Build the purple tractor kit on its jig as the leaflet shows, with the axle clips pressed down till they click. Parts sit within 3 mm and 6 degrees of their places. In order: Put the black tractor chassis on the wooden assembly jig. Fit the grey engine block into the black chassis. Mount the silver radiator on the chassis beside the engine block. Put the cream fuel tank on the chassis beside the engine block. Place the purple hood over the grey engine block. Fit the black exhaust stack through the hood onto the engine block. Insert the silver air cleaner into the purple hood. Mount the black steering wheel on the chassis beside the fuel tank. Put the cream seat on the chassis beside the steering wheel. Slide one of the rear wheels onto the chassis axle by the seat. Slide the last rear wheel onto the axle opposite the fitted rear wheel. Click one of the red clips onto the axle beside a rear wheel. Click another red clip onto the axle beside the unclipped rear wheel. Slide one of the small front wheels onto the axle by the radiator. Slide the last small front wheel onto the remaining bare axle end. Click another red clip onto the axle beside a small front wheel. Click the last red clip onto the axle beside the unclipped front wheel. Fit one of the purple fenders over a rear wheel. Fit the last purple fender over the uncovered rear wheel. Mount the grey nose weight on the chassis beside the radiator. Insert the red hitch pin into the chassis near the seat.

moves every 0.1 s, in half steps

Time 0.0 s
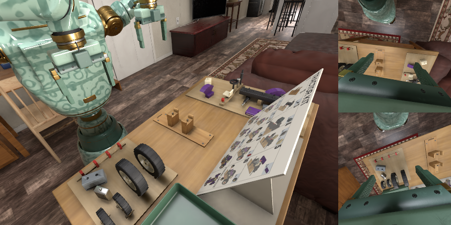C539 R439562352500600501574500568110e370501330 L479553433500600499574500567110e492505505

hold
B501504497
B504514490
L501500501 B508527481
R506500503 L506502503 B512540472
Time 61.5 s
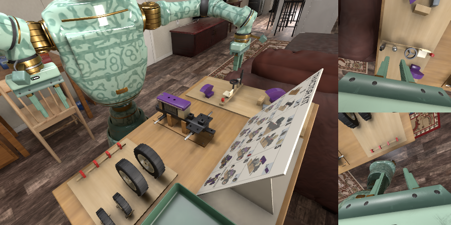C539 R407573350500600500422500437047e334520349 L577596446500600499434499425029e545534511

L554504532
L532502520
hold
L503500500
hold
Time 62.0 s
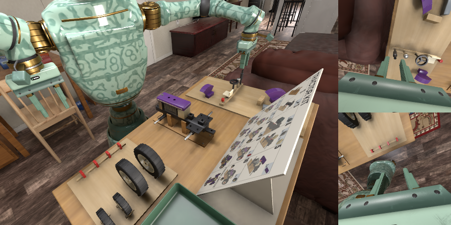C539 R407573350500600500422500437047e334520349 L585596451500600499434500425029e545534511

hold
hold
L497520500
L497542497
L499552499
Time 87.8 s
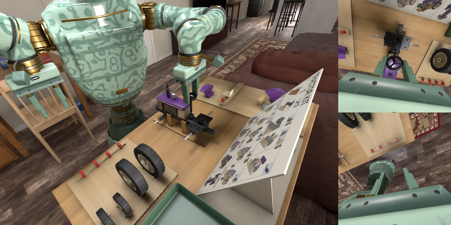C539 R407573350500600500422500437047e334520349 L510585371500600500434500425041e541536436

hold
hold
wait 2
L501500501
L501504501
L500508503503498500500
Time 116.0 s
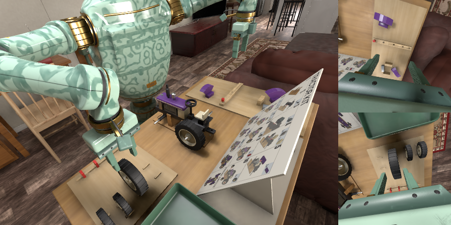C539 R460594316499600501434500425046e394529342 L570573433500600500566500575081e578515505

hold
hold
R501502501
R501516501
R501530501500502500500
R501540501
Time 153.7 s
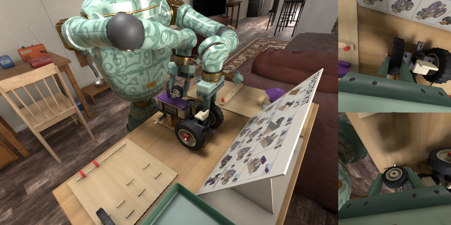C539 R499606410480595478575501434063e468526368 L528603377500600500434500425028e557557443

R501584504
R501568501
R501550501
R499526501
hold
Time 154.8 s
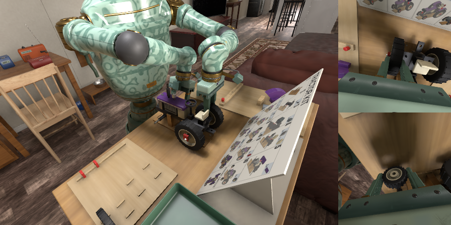C539 R499620410480596478575500434063e469537369 L528603377500600500434500425028e557557443

R493498493
R490498493
R490498490
R492500488499500501500
R493500490
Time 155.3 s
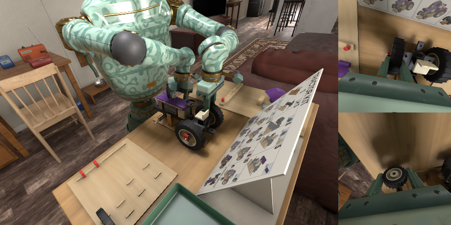C539 R497620408480596478575501434063e467537367 L528603377500600500434500425028e557557443

R493500490
R493500490
R493500490
R493500490
R495500488
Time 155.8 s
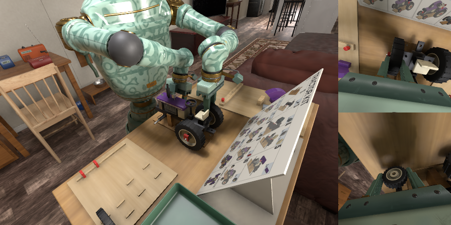C539 R495620406480596478575501434063e466536365 L528603377500600500434500425028e557557443

R493500487
R493500487
R495500488
R496500493
R500500500500500500500
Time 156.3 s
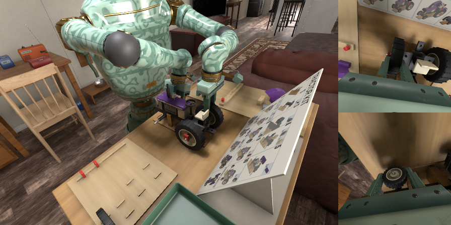C539 R493620404480596478576501434063e464536364 L528603377500600500434500425028e557557443

R503500500
hold
hold
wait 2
R501500499499500499511
hold
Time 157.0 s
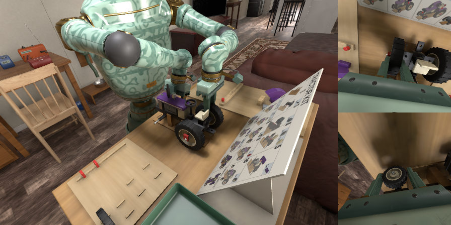C539 R494620403480596478576501435074e464536364 L528603377500600500434500425028e557557443

R500498500
R499482501
R499458501
R499432501
R497410500
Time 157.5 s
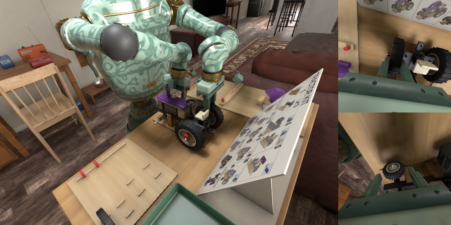C539 R494614403480596478576500435074e463530363 L528603377500600500434500425028e557557443

R494398497500502500500
R492394494499506501500
R489394491500508503500
R485396487501510501500
R477398478500516500500
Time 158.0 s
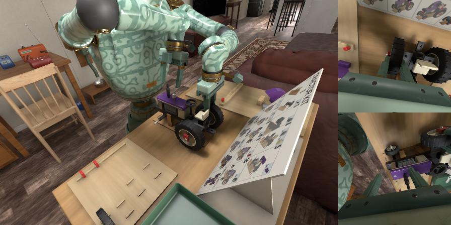C539 R492583401479596479572500431074e456510361 L528603377500600500434500425028e557557443

R467404468499522501500e443448480
R458420455500530503500
R450438443501540501500
R446460430500550500500
R446478422499560501500
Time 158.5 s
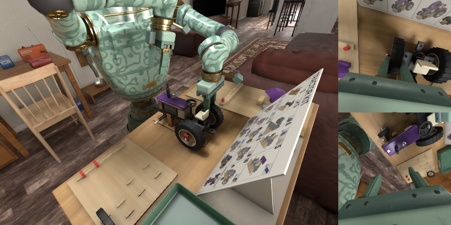C539 R480564387474596487546500411074e435501353 L528603377500600500434500425028e557557443

R452492419499566501500
R459504418499568501503
R463512419499568501500
R467516421501566501500
R472520423500566500500
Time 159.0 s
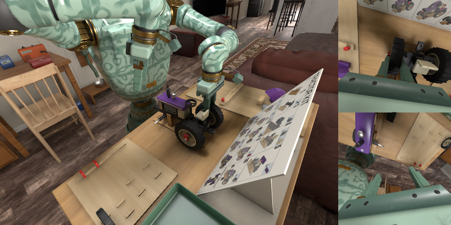C539 R469565365471595505485501401077e415506345 L528603377500600500434500425028e557557443

R473522424499568501500
R475524423499568501500
R475526423499566501503
R475526423499566501500
R477524423500566500500
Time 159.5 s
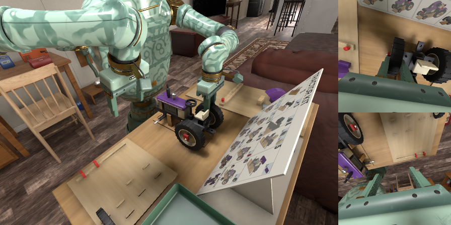C539 R462572344478595522429500429080e402515343 L528603377500600500434500425028e557557443

R477524423500566500500
R477524423499564501500
R479522421499566501500
R479522421500566500500
R479524421500566500500
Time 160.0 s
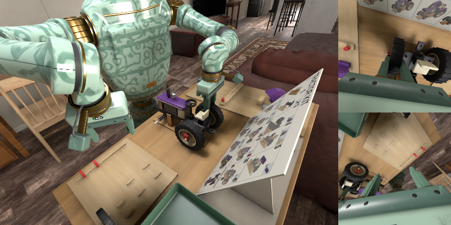C539 R456578325492595531402499479080e395522342 L528603377500600500434500425028e557557443

R480524420497564500503
R479524419497564500500
R479526419500566500500
R480538420500564500500
R483554426500560500500
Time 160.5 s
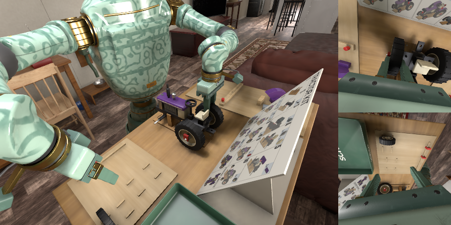C539 R449587301513595529411498545083e397529341 L528603377500600500434500425028e557557443

R487568441497546500500
R491580461497530500500
R498572480499516499500
R500558492
R501534499
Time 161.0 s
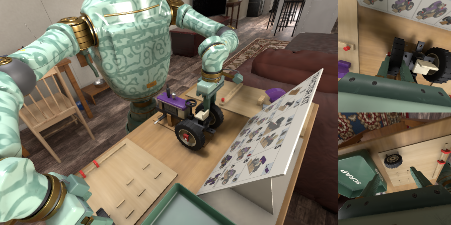C539 R447605291520595525425498566083e402539341 L528603377500600500434500425028e557557443

R503512500
R501502501
hold
hold
R499512501499500501500
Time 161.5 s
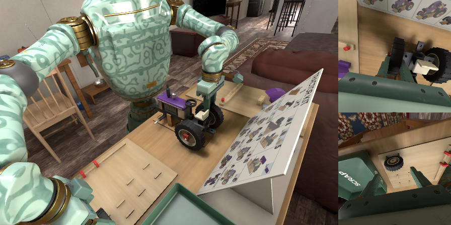C539 R447607291520595525425499566083e402540341 L528603377500600500434500425028e557557443

R497534500
R499550501499500501500
R499556501497500500488
R500544500
R500530500500500500500
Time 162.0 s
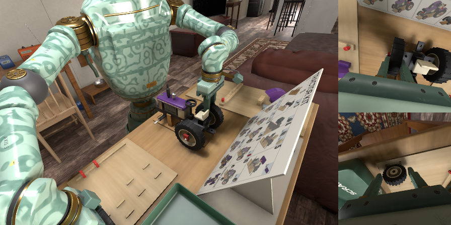C539 R447620292519595523425499566071e405546341 L528603377500600500434500425028e557557443

R500516500
hold
hold
R499498501500500500460
R499498501500500500460
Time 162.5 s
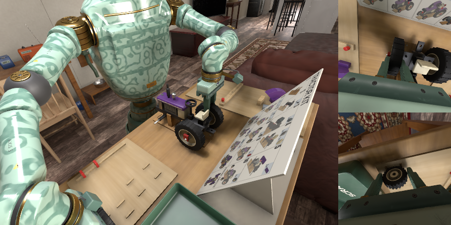C539 R446621292519595524425499566063e406548341 L528603377500600500434500425028e557557443

R500498500500500500460
R500498500500500500490
R501498501500500500490
R499498501500500500490
hold
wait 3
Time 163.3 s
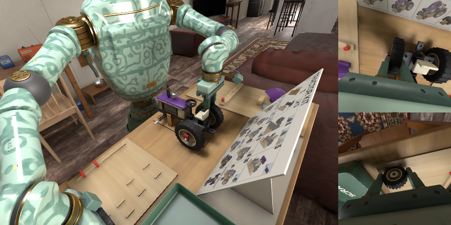C539 R446621292519595524425498566063e406548341 L528603377500600500434500425028e557557443

R503476506
R504454516
R510460548
R520478583
R526490601
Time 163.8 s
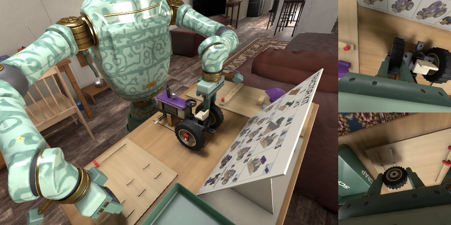C539 R450614304519596523425499566063e393543342 L528603377500600500434500425028e557557443

R529500607
R529506610
R529506610
R527506609
R527506609
